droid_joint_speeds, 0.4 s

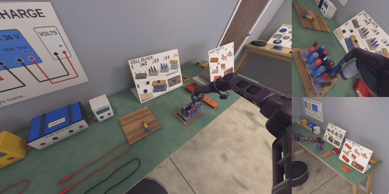R joints 90 41 -105 53 138 -62 -73, 604 -217 88, 1 6 -100, 34 94 6, 7, tips 14 25 104, 13 51 106, 6 38 53, -8 36 47, -18 35 43. Torso joints 654. Base. Camera 132 11 528, 70 12 -70, 17 -99 0

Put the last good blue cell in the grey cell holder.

[-0.03, -0.01, 0.01, -0.03, 0.00, 0.00, -0.02, 1.00, 0.000, 0.000, 0.000, 0.000, 0.000, 0.000, 0.000, 0.000, 0.000, 0.000, 0.000, 0.000, 0.000, 0.000, 0.000, 0.000, 0.000, 0.000, 0.000]
